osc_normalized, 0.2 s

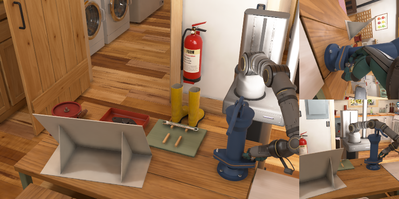R 501 99 78, -44 -30 -85, 28 -94 19, 11, tips 13 21 90, 15 52 91, 5 37 53. Base. Camera 1646 207 1035, -77 -36 -53, -41 91 -2

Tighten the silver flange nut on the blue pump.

[0.008, -0.005, -0.002, 0.111, -0.045, 0.384, 0.69, 0.000, 0.000, 0.000, 0.000, 0.000, 0.000, 0.000, 0.000, 0.000, 0.000, 0.000, 0.000]
